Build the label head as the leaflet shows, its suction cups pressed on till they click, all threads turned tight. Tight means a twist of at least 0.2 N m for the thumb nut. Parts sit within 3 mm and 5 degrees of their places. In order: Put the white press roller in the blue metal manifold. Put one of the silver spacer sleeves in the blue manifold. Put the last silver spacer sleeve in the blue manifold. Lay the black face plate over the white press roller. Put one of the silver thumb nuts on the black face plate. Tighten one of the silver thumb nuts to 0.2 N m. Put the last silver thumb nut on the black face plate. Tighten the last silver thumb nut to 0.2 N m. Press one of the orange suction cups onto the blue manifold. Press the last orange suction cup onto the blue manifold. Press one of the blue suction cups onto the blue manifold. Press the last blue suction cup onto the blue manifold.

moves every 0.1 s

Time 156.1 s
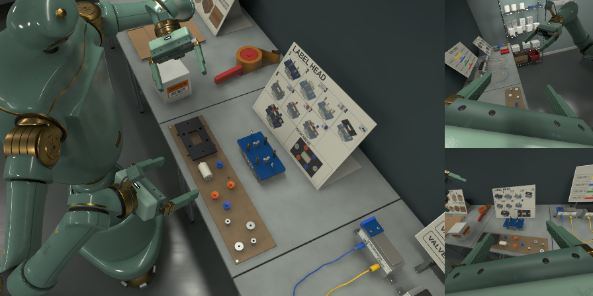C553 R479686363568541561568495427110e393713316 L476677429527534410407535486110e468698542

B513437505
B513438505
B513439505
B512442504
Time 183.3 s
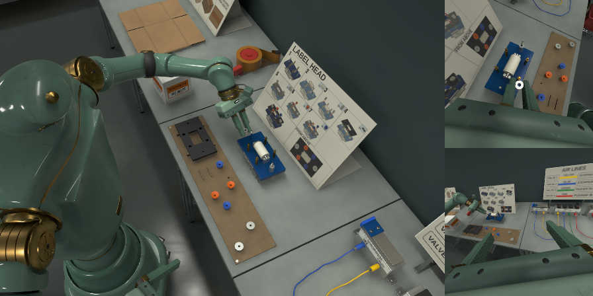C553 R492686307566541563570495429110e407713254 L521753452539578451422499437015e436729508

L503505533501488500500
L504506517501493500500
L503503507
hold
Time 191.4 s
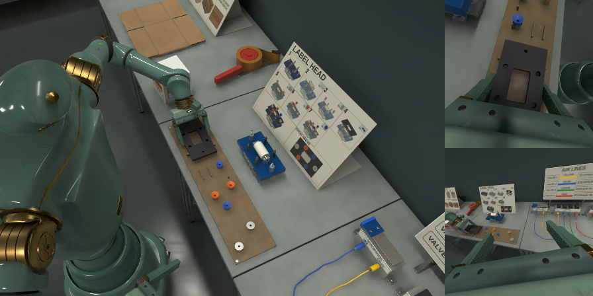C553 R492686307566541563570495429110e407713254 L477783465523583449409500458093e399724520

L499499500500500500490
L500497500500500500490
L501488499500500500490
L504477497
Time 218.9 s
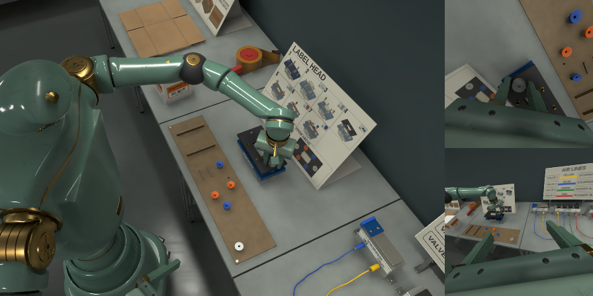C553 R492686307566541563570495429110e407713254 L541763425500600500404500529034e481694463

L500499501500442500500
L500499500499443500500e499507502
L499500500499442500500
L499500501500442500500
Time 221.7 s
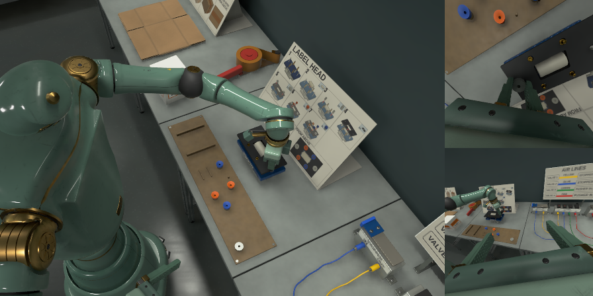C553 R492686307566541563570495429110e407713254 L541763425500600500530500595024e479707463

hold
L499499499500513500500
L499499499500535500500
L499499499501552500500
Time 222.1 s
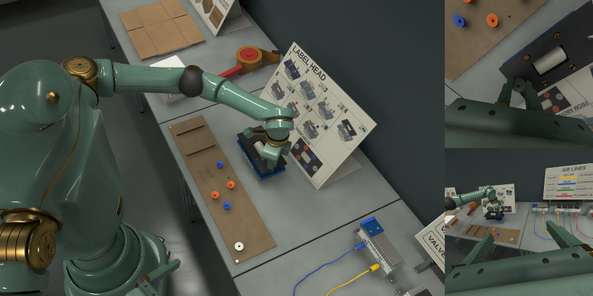C553 R492686307566541563570495429110e407713254 L541763425500600500550500587024e479706464

L499499499501558500500
L499499499501558500500
L499499499500558500500e501496500
L499499499500559500500
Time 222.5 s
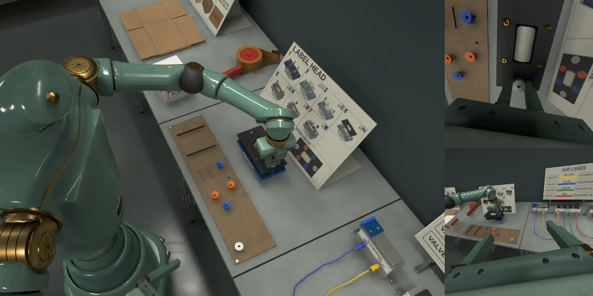C553 R492686307566541563570495429110e407713254 L541763425500600500597500522024e480704464

L499499499500559500500
L499499499500559500500
L499499499500559499500
L499498499500559499500
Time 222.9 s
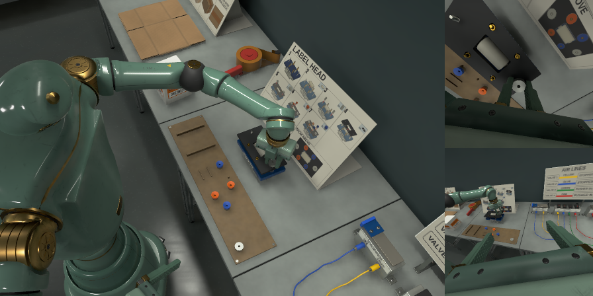C553 R492686307566541563570495429110e407713254 L542763425500600500582500442024e480701464

L499498499500558499500
L499498499500558500500
L498498499501559499500
L498498499501559499500
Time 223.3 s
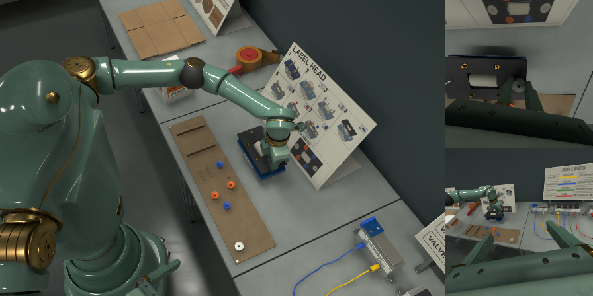C553 R492686307566541563570495429110e407713254 L542763425501600500502500400024e481698464

L498498499501559500500
L498498499501559500500
L499498499501559500500
L499498499501558500500
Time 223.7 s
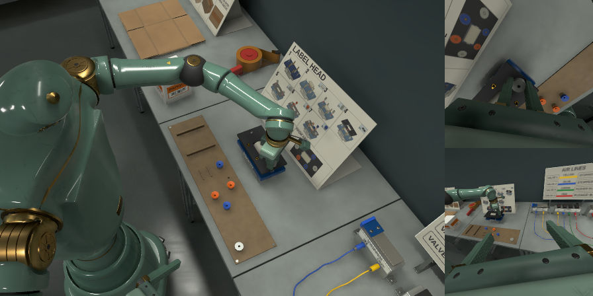C553 R492686307566541563570495429110e407713254 L541763425500600500434500425024e481696464

L499498499500558500500
L499498500500558500500
L499498500500558500500
L499498500501558499500
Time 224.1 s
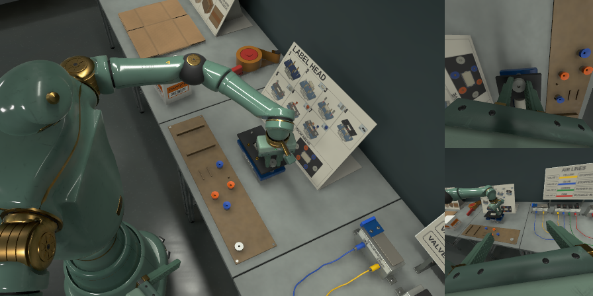C553 R492686307566541563570495429110e407713254 L541763425500600500400500498024e481694463

L499498500501558499500
L499498500500558500500
L499498499500558500500
L500497499500558500500
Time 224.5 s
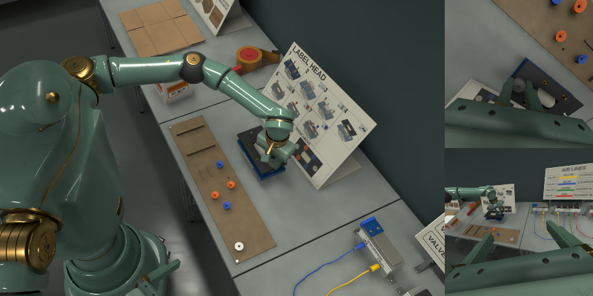C553 R492686307566541563570495429110e407713254 L541763425500600500440500580024e481692463

L500497499501558499500
L500497499501545499500
L500497499500523500500
hold
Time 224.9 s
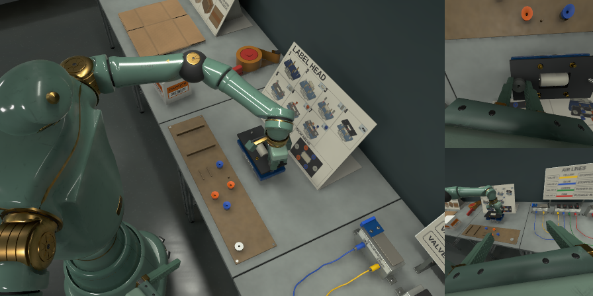C553 R492686307566541563570495429110e407713254 L541763425500600500487500599024e481691463

hold
hold
L500497499500500499510
hold
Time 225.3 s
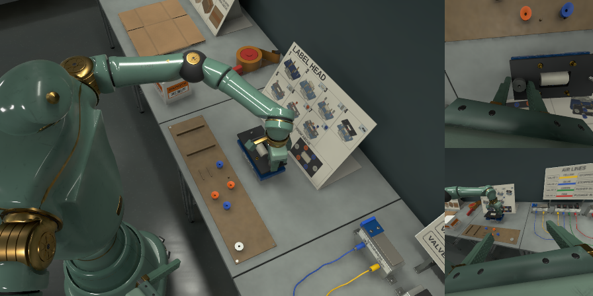C553 R492686307566541563570495429110e407713254 L541762425501600500488500599034e481691463

hold
hold
L500500501500487501500e499506500
L499500501500465501500
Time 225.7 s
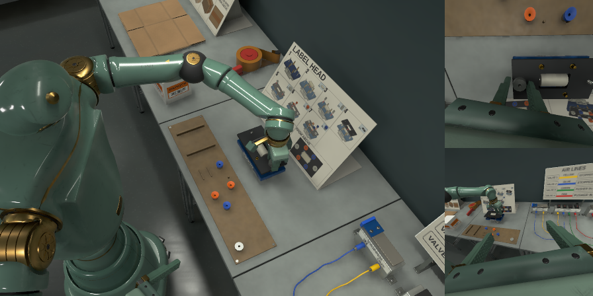C553 R492686307566541563570495429110e407713254 L541762425500600500475500597034e481692463

L499500500500448500500
L500500500499443500500
L500500500499442500500
L499500501500442500500
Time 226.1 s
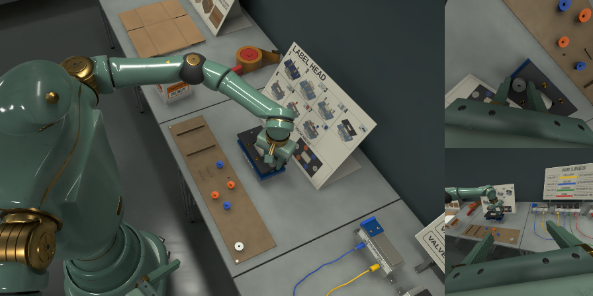C553 R492686307566541563570495429110e407713254 L541763425500600500412500548034e481694463

L499500500500442500500
L500499500499442500500
L500500500499442500500
L500499501500443500500
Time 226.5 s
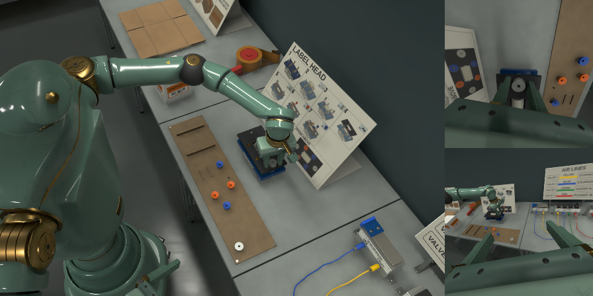C553 R492686307566541563570495429110e407713254 L541763425500600500406500467034e481695464

L499500500500443500500
L499499500500442500500
L499500500500442500500
L500500500500442500500
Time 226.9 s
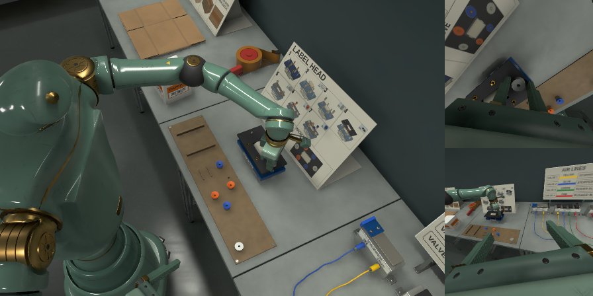C553 R492686307566541563570495429110e407713254 L541763425500600500461500408034e481696464

L500500500499442500500
L500499500499443500500
L499499501500443500500e499508501
L499500500500442500500
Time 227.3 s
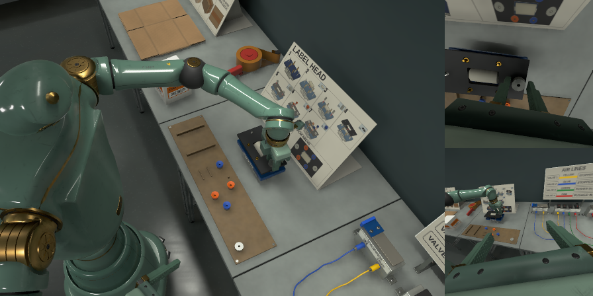C553 R492686307566541563570495429110e407713254 L541762425500600500542500409034e480699464

L499500500500442500500
L499500500500442500500
L499499500500442500500
L500500500499443500500
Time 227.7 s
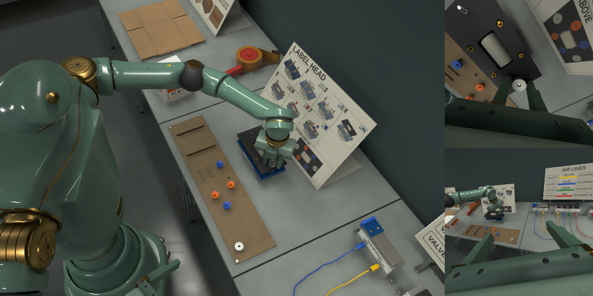C553 R492686307566541563570495429110e407713254 L541762425500600500596500471034e480701464

L500500500499443500500
L499500500500442501500
L499499500500442501500
L499500500500442500500
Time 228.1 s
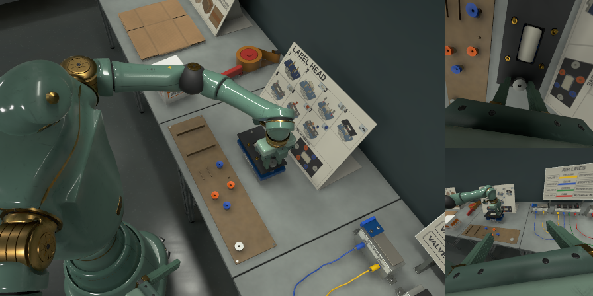C553 R492686307566541563570495429110e407713254 L541762425500600500586500551034e480704463

L500500501500442500500
L500500501500443500500
L499500500500455500500
L499499500500477500500
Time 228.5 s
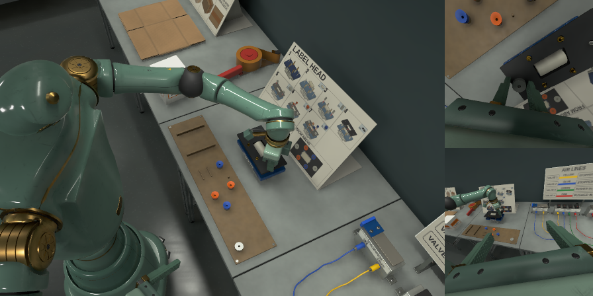C553 R492686307566541563570495429110e407713254 L541763425500600500532500595034e479706463

hold
hold
hold
L500500500500500500466
hold
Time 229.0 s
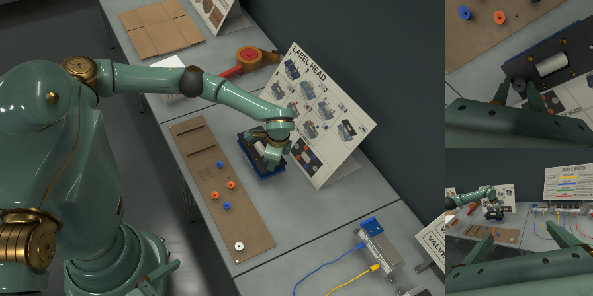C553 R492686307566541563570495429110e407713254 L541763425500600500530500595026e479706463

hold
hold
L499500500500513500500
L499499500500535500500e499499502
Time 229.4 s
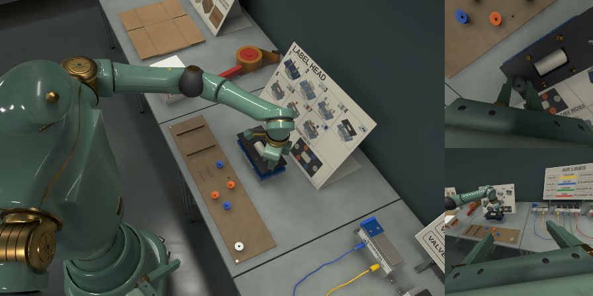C553 R492686307566541563570495429110e407713254 L541763425500600500542500591026e480706463

L499499499500551500500
L499499499500557500500
L499499499500558500500
L499499499500558500500
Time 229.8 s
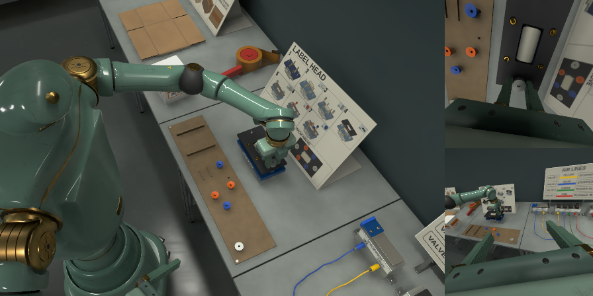C553 R492686307566541563570495429110e407713254 L541763425500600500595500532026e480704463

L499499499500558500500
L499499499500558500500
L499499499500558499500
L499499499500558499500
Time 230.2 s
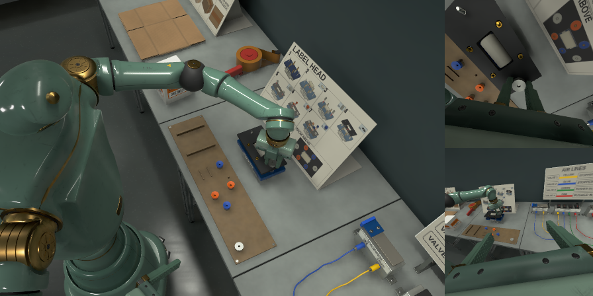C553 R492686307566541563570495429110e407713254 L541763425500600500587500451026e480701464

L499499499500558500500
L499499499500559500500
L499499499500558500500
L499499499500558500500
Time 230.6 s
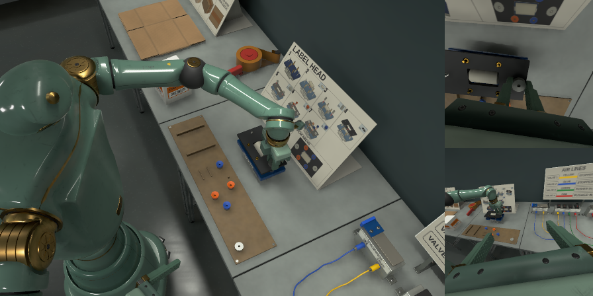C553 R492686307566541563570495429110e407713254 L541763425500600500522500402026e481699464

L499499499500558499500
L499498499500558499500
L499498499501558500500
L499498499501558500500
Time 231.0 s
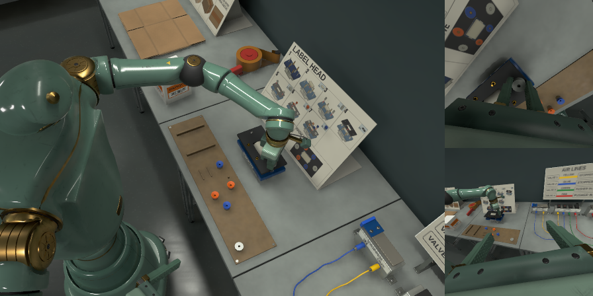C553 R492686307566541563570495429110e407713254 L541763425500600500442500419026e481696464

L499498499500558499500
L499498499500558499500
L499498499500558500500
L499498499501558500500
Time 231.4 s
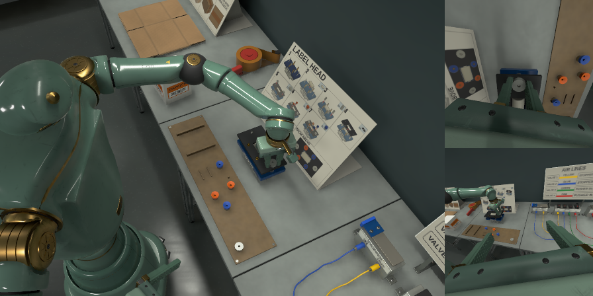C553 R492686307566541563570495429110e407713254 L541763425500600500401500488026e481694464

L499498499501558499500
L499498499500557499500
L499498499500557500500e500500500
L499498499500558500500
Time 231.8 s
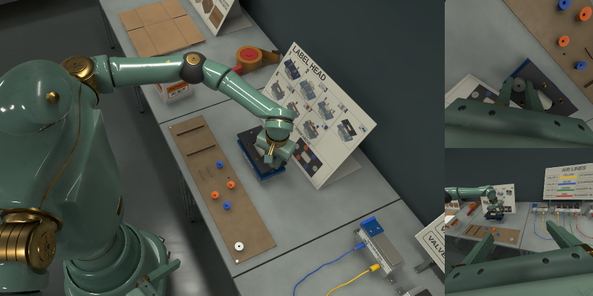C553 R492686307566541563570495429110e407713254 L541763425500600500424500565026e481693463

L499498499500558500500
L500498499500558500500
L500498499500546500500
L500498499500523499500
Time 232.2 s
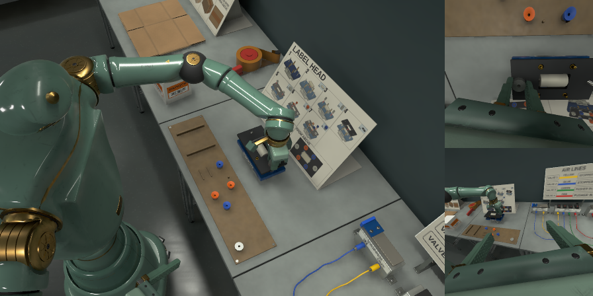C553 R492686307566541563570495429110e407713254 L541763425500600500486500599026e481692463

L500498499500506499500
hold
L500498499500500500500
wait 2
L500498499500499500510
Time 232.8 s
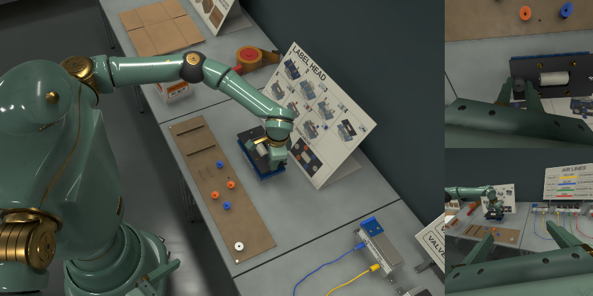C553 R492686307566541563570495429110e407713254 L541763425500600500488500599026e481692463

L500498499500499500508
hold
hold
L499499501500487500500
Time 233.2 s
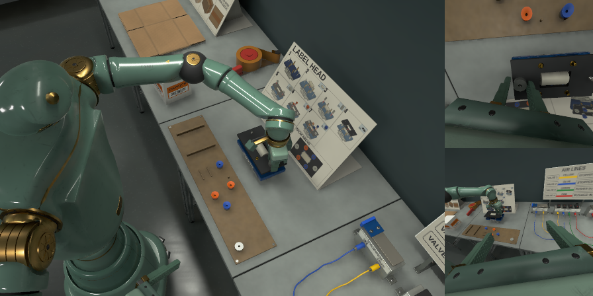C553 R492686307566541563570495429110e407713254 L541763425500600500488500599034e481692463

L499499501500465500500
L499500500500449500500
L500500500500443500500
L500500500499442500500
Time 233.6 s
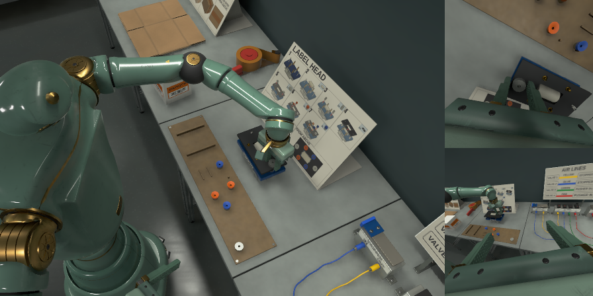C553 R492686307566541563570495429110e407713254 L541763425500600500431500573034e481693463

L500499500499442500500
L499499501500443500500
L499499501500443500500
L500500500500442500500
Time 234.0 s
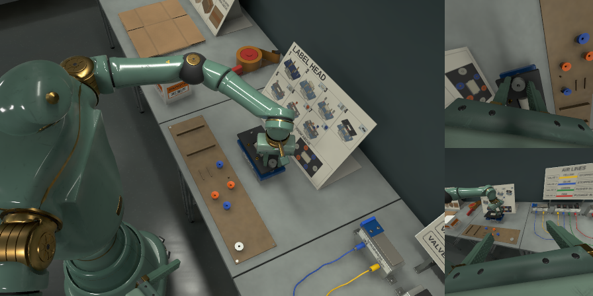C553 R492686307566541563570495429110e407713254 L541762425500600500401500488034e481694463

L500500500499442500500
L499500500499442500500e499508503
L499500501500442500500
L500500500500442500500
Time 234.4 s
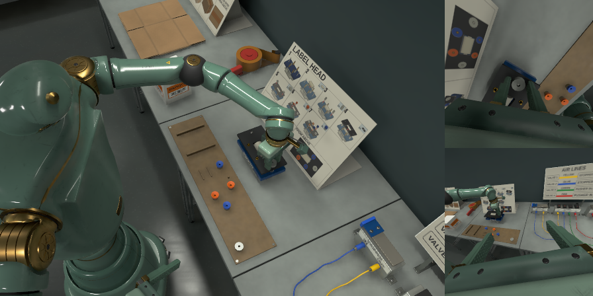C553 R492686307566541563570495429110e407713254 L541763425500600500435500424034e481696464

L500499499500443500500
L500499500500443500500
L499500500500442500500
L499500501500442500500
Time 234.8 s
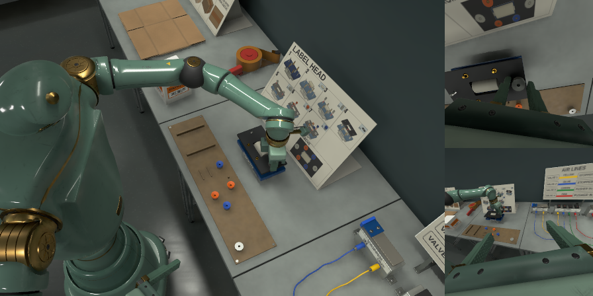C553 R492686307566541563570495429110e407713254 L541763425500600500512500401034e481698464

L499500500500442500500
L500499500499442500500
L500499500499442500500
L499500500500443500500
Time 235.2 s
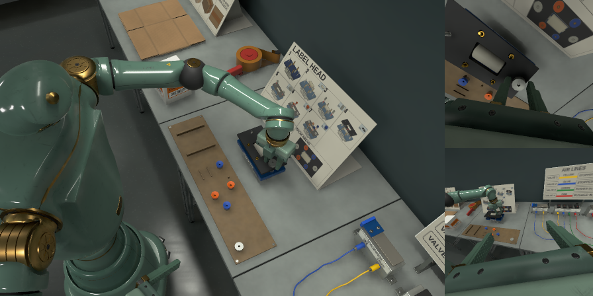C553 R492686307566541563570495429110e407713254 L541762425500600500582500443034e480700464

L499500500500443500500
L499500500500442500500e499510498
L499500500500442500500
L499500500499442500500
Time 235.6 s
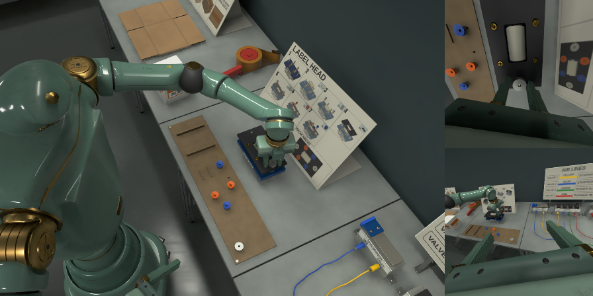C553 R492686307566541563570495429110e407713254 L541763425500600500598500522034e480704464

L500500500499443500500
L500500501500443501500
L499500500500442501500
L499499500500454500500
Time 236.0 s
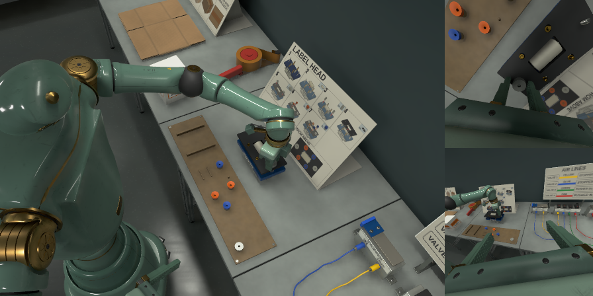C553 R492686307566541563570495429110e407713254 L541763425500600500549500587034e479706463

L500499500500477499500
hold
hold
L499500500500501500466
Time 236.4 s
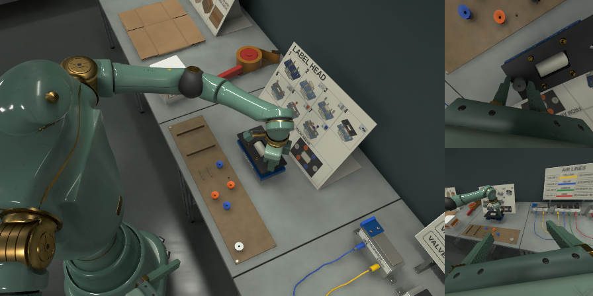C553 R492686307566541563570495429110e407713254 L541762425500600500530500595034e479707463

hold
hold
hold
L499499500499503501500
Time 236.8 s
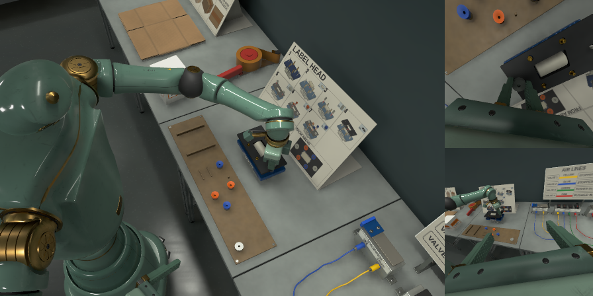C553 R492686307566541563570495429110e407713254 L541763425501600500531499595025e479707463

L499499500500521501500
L499499499500541500500
L499499499500552500500
L499499499500554500500
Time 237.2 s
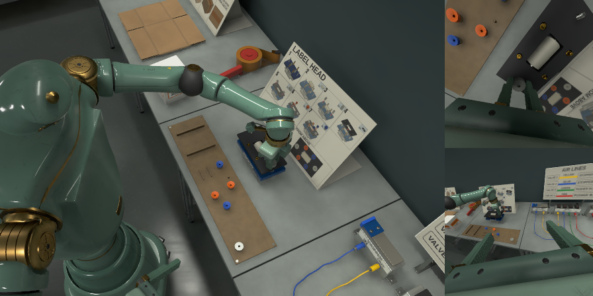C553 R492686308566541563570495429110e407713254 L541763425500600500571500570024e480705463

L499499499500555499500
L499499499500555499500
L499499499500554500500
L499499499501554500500
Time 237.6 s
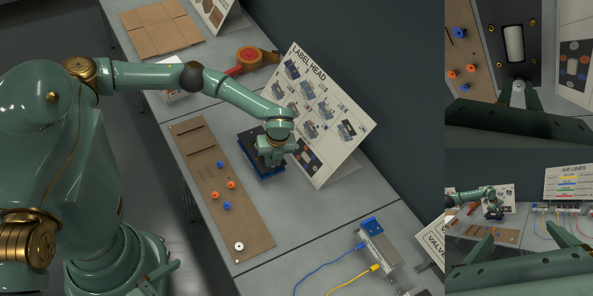C553 R492686307566541563570495429110e407713254 L541763425500600500600500499024e480702464

L499499499501555499500
L499499499500555500500
L499499499500554500500
L499498499500554500500
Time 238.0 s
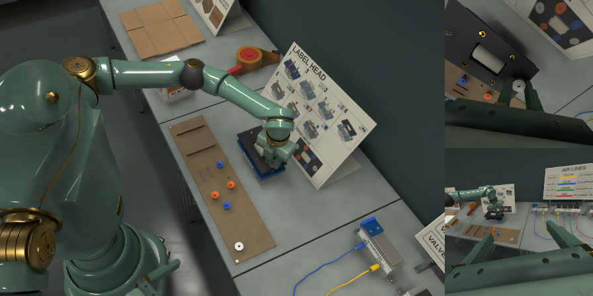C553 R492686307566541563570495429110e407713254 L542763425500600500570500429024e480700464

L499498499500554500500
L499498499500554499500
L498498499500554499500
L498498499500554500500
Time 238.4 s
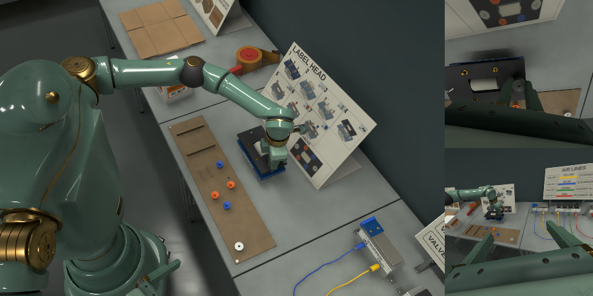C553 R492686307566541563570495429110e407713254 L542763425500600500500500400024e481697464

L498498499501555500500
L499498499501555500500e500498498
L499498499501554500500
L499498499500554499500
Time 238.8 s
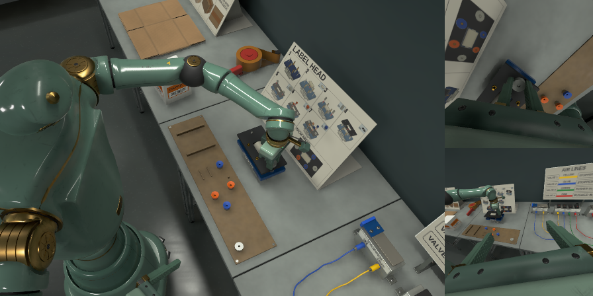C553 R492686307566541563570495429110e407713254 L541763425500600500430500429024e481696463

L499498499500554499500
L499498500500554499500
L499498500501554499500
L499498500501555499500
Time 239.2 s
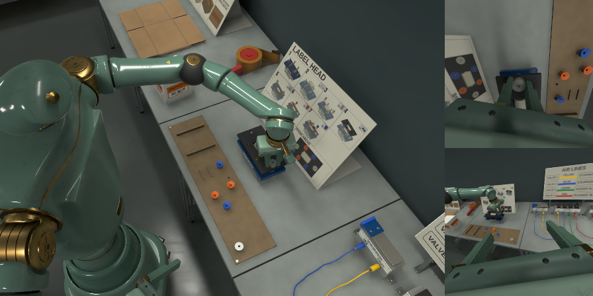C553 R492686307566541563570495429110e407713254 L541763425500600500400500498024e481694464

L499498499501555500500
L499498500500555500500
L500498500500555500500
L501498501500552499500
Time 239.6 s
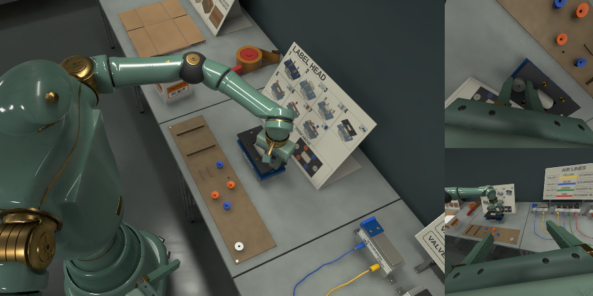C553 R492686307566541563570495429110e407713254 L541763425499600500428500569025e481693463

L500499500500533499500
L501499500500513499500
hold
L500499500500501500500
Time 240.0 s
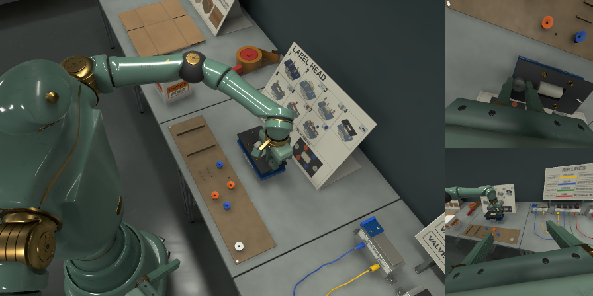C553 R492686307566541563570495429110e407713254 L541763425500600500451500587026e481692463

hold
hold
L500499499500521500500
L500499499500539499500
L500499499500532499500
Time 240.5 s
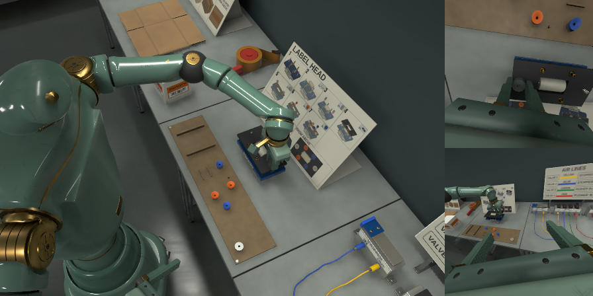C553 R492686307566541563570495429110e407713254 L541763425500600500476500597027e481692463

hold
L501499499500503500500
hold
hold
